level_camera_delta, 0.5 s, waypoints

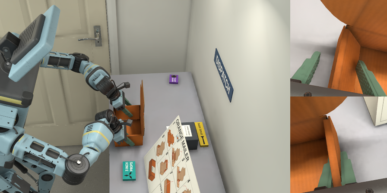R -60 1325 1188, 56 83 4, 7 0 -100, 9. L -75 1304 1395, 57 82 3, 7 -1 -100, 66. Base. Camera 2200, 0 65 76, 100 0 0

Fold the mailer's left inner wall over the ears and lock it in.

R500500500500499499491 L502502503502499500460 B500500500
